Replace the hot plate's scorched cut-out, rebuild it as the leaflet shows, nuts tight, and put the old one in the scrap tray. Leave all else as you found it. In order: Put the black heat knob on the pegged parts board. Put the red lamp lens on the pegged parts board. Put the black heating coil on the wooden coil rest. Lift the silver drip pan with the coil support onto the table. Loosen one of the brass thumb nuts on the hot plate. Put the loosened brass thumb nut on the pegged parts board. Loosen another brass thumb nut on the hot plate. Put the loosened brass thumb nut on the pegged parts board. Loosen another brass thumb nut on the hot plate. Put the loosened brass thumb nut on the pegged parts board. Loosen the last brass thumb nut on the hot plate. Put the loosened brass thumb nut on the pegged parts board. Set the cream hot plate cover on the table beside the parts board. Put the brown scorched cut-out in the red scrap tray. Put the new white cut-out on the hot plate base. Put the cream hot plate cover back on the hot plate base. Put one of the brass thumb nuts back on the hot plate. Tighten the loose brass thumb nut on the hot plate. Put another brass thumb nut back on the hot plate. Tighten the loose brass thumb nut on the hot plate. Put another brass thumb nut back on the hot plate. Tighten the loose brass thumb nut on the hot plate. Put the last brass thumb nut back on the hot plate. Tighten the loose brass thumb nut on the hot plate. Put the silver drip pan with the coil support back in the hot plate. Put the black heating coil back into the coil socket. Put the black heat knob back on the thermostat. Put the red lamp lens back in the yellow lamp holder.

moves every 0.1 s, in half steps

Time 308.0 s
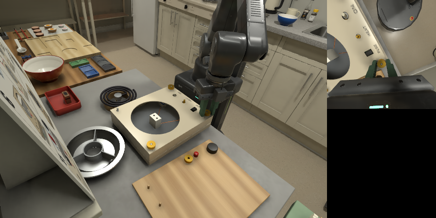C540 R547605371500600500596500528037e566485437

R500498503
hold
hold
hold
hold
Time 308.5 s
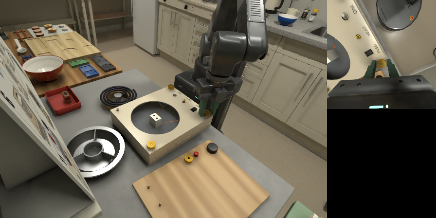C540 R547605371500600500596500528032e566485437

R500472500500498500500
R497448495499488498500
R485452472497452500500
R473474445500416500500
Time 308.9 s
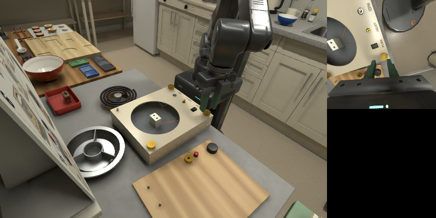C540 R545597366500600499587500550032e566484440

R467492430501396502500
R465498427500390500500
R466498428500390500500
R466500428500390500500
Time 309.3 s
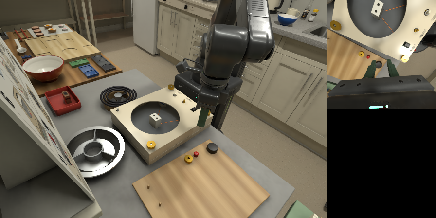C540 R537596350500600501524499597032e563489427

R467500430497388500500
R467504430497390500500
R469522436498400501500
R473546445500414500500
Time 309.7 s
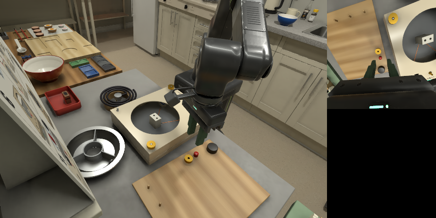C540 R531599337500600500456500590032e559496414

R484566467500446500500
R495572489498480501500
R500546503
R501514504
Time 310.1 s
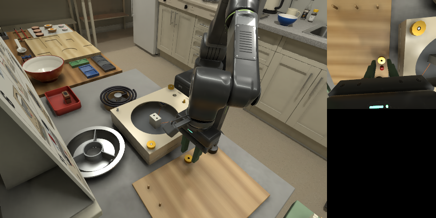C540 R529612332500600500436500577032e557503405

hold
hold
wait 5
R501520504
R501538504
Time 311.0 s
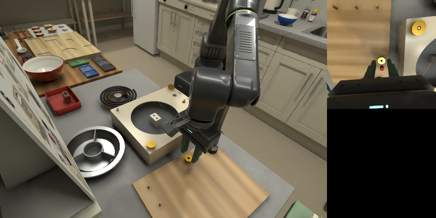C540 R529612332500600500436500577032e557503405

R501532502
R501510502
R500500503
hold
R500498503500500500468
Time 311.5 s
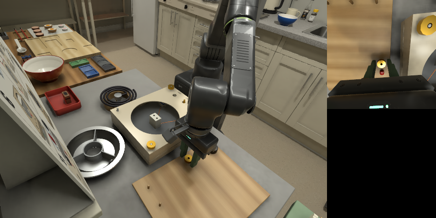C540 R529618333500600500436500577032e557505403

hold
hold
hold
hold
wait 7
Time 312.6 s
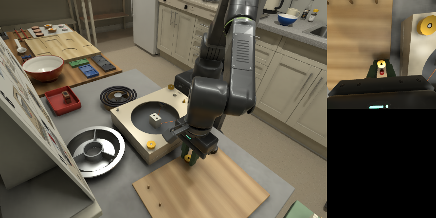C540 R529618333500600500436500577022e557505403

R501460504
R501422504
R501404504500498500500
R496410505500492500500
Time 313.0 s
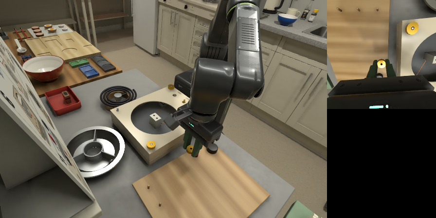C540 R529605333500600500436500576022e558500409

R476422515500464500500
R453438531500430500500
R438464541500404500500
R432486546500392500500
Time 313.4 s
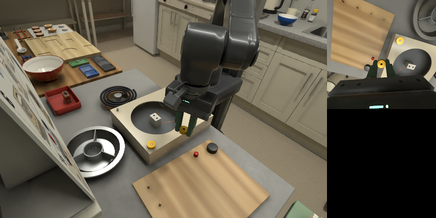C540 R521592338500600499408500540022e555496416

R429498548501386502500
R429498548501386502500
R429498548500386500500
R429498548500384500500
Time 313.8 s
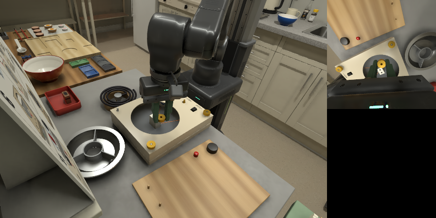C540 R507592347500600500405500468022e549494420

R429498548498384501500
R430498547498386501500
R430498547500386503500
R429498548500386503500
